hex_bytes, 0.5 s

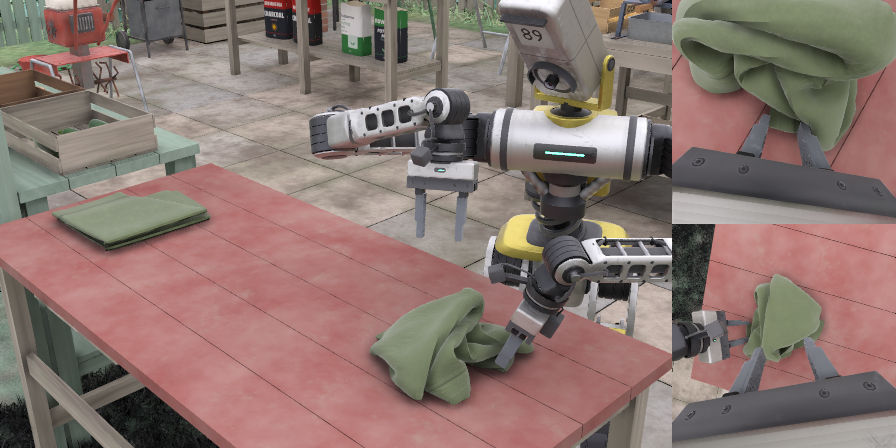R 156 583 1279, -6 97 -25, -94 2 33, 54. L 268 776 1204, -35 92 20, 49 0 87, 39. Base. Camera 1609, -1 40 92, 100 3 0

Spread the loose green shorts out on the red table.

80080080080080080081581482588A81B80680BAB9800800800
